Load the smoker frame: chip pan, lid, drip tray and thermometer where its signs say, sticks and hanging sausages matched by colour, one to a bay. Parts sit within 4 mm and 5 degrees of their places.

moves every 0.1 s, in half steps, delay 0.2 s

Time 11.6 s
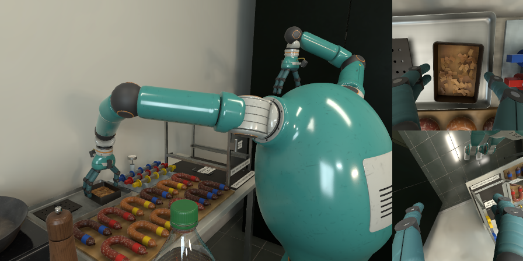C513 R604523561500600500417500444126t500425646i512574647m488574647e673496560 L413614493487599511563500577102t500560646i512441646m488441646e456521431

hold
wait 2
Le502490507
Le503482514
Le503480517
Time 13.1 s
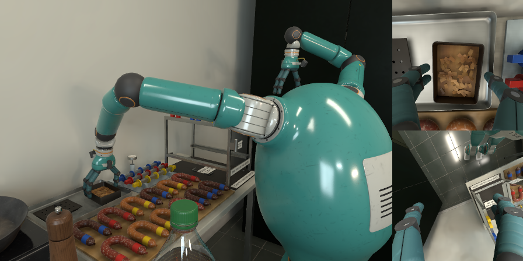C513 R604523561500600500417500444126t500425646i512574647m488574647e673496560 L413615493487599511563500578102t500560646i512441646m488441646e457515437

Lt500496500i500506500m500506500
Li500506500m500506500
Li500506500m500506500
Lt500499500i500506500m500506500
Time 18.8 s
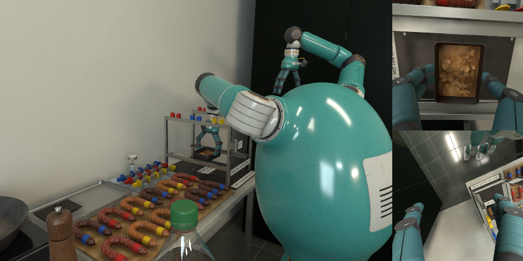C513 R604523561500600500417500444126t500425646i512574647m488574647e673496560 L517600568491599486418500557084t500552646i512451647m488451647e511516507

L511524491
L512536490e506508505
L510546493499500501500
L503548497
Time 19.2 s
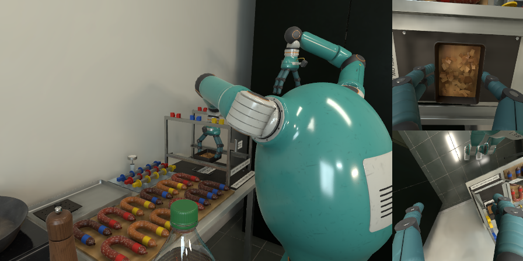C513 R604523561500600500417500444126t500425646i512574647m488574647e673496560 L519603566491599486418500557084t500552646i512451647m488451647e511516507

L500542500
L500530500
L500518500
L500514500
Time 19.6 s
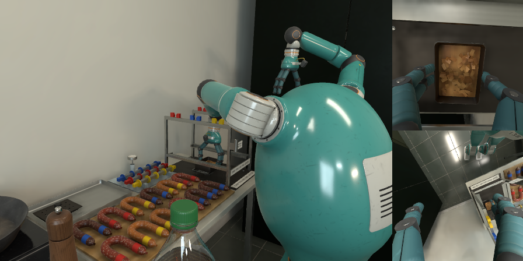C513 R604523561500600500417500444126t500425646i512574647m488574647e673496560 L519613566490598485417500556084t500552646i512451647m488451647e513522508

L500514500
hold
hold
hold
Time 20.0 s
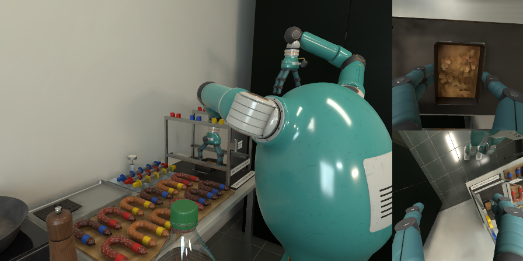C513 R604524561500600500417500444126t500425646i512574647m488574647e673496560 L519614566491598485417501556084t500552646i512451647m488451647e513524508

hold
L501504499
L501498499
L501488499
L501480499
L500478500
L500486500
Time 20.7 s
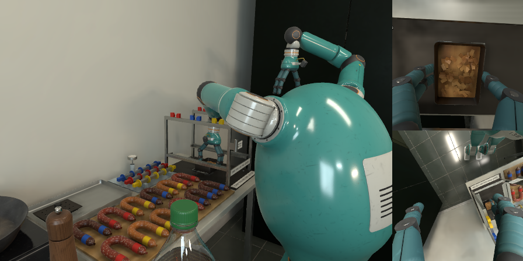C513 R604524561500600500417500444126t500425646i512574647m488574647e673496560 L519614566491598485417501556084t500552646i512451647m488451647e513523508

L500492500
hold
hold
hold
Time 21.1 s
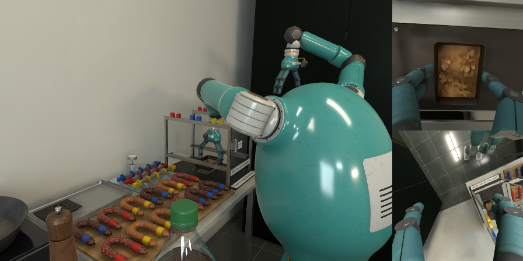C513 R604523561500600500417500444126t500425646i512574647m488574647e673496560 L519610566490598485417500557084t500552646i512451647m488451647e513521508

hold
L500504500503500503500
L500510500503502506500
L501520499
L503528500501500501500
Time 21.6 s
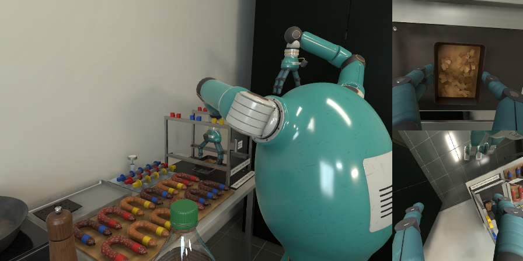C513 R604523561500600500417500444126t500425646i512574647m488574647e673496560 L519611566489598486418499557084t500552646i512451647m488451647e513520508

L500522500
L500516500
L500516500
hold
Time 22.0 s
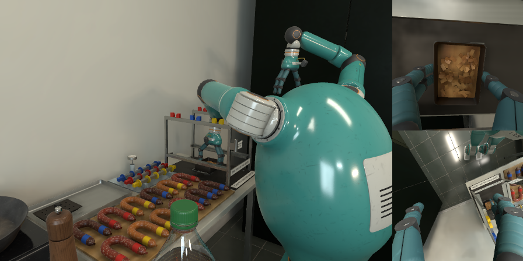C513 R604523560500600500417500444126t500425646i512574647m488574647e673496560 L519614566488598487418497557084t500552646i512451647m488451647e513522508

hold
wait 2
L501506499
L501500499
L501492499
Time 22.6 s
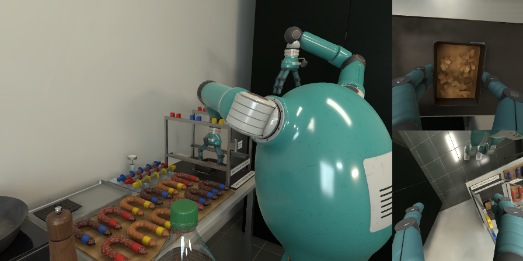C513 R604523560500600500417500444126t500425646i512574647m488574647e673496560 L519615566488598487418498557085t500553646i512451647m488451647e513523508

L501482499
L500480500
L500484500
hold
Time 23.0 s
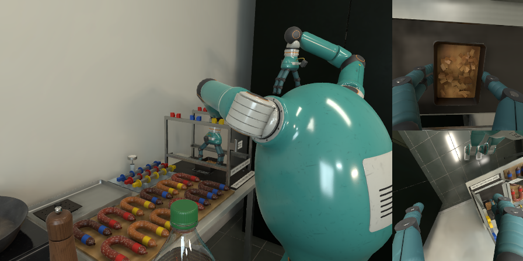C513 R604523561500600500417500444126t500425646i512574647m488574647e673496560 L519613566488598487418497557084t500553646i512451647m488451647e513521508

hold
hold
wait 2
L503502500502500504500
L503506500504498507500
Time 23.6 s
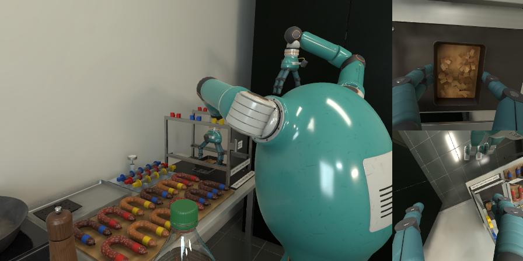C513 R604523561500600500417500444126t500425646i512574647m488574647e673496560 L519611565487598487418497557084t500553646i512451647m488451647e513520508

L503516500503498506500
L500526500
L500524500
L501516499
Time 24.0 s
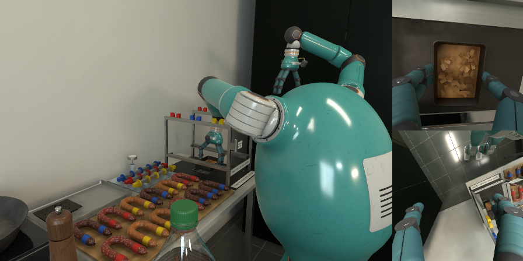C513 R604523561500600500417500444126t500425646i512574647m488574647e673496560 L520613566484598489418493556084t500553646i512451647m488451647e514520508

L501516499
hold
L501512499
hold
